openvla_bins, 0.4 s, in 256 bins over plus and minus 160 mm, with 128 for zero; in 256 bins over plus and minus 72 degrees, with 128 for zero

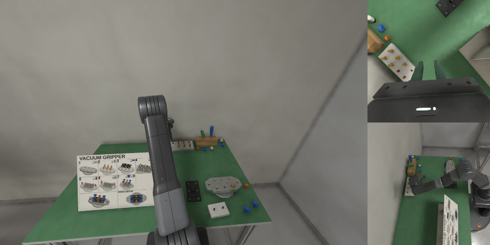R -105 122 897, 26 91 32, -55 41 -73, 28. Base. Camera 1601, 0 -87 -49

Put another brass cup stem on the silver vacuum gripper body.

157 142 205 143 150 153 64 128 128 128
